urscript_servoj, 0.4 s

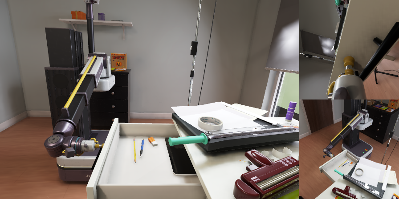R joints 88 71 176 176 91 -87 -51, 275 -788 53, 100 -1 1, 0 -53 -85, 40. Torso joints 468. Camera 395 -1346 401, 5 96 -27, 100 -4 4
servoj([1.5294, 1.2401, 0.176, 0.176, 1.5918, -1.5243, -0.8850])
rq_move(0)
set_torso([0.468])

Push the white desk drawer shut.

servoj([1.4283, 1.2447, 0.180, 0.180, 1.6236, -1.4298, -0.8842])
